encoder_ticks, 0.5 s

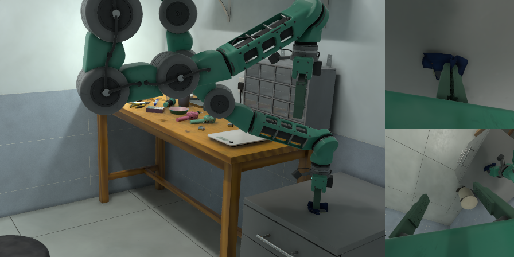R joints -36 -8 94 32 106 164 141, 399 51 1013, 0 0 -100, 0 100 0, 104. L joints 15 7 27 42 154 89 139, 479 361 597, 1 0 -100, 0 100 0, 3. Torso joints 262. Base. Camera 434 -1110 1254, -26 93 -26, 96 28 3
1643,1960,3117,2411,3253,3913,3658,104,2214,2126,2352,2524,3798,3065,3632,3,262,0,0,2048

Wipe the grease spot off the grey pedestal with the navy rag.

1642,1953,3122,2412,3251,3914,3657,104,2228,2172,2325,2488,3803,3050,3623,0,262,0,0,2048
